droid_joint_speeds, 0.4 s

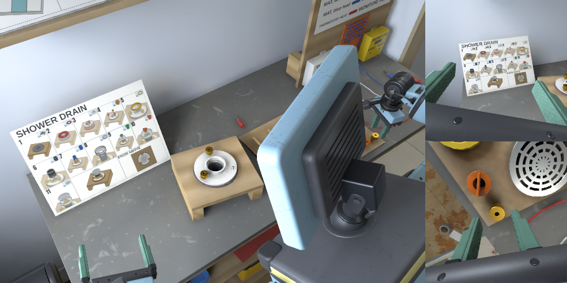R joints 134 108 -103 109 -94 94 -63, 304 -598 901, 0 0 -100, 90 -43 0, 42. L joints 35 47 47 143 -102 71 -7, 414 373 1180, 93 -36 -7, -36 -88 -29, 110. Torso joints 388. Base. Camera 18 448 1910, 49 -43 -76, -67 -74 -1

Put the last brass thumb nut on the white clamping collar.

[-0.02, -0.01, -0.04, -0.02, 0.00, -0.05, 0.00, 0.62, 0.00, 0.00, 0.00, 0.00, 0.00, 0.00, 0.00, 0.00, 0.000, 0.000, 0.000, 0.000]
